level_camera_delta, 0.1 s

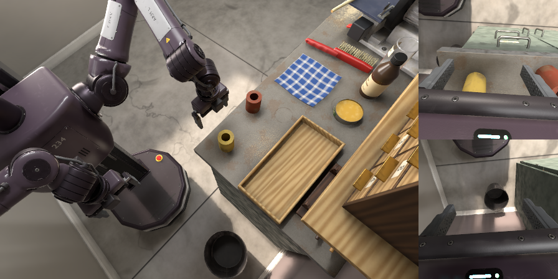R -332 641 102, 0 100 0, 70 0 71, 110. L -65 685 391, 0 100 0, 72 0 69, 110. Camera 778, -10 91 39, 99 11 0

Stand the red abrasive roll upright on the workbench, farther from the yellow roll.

R500500500500500500500 L516498508503514501500
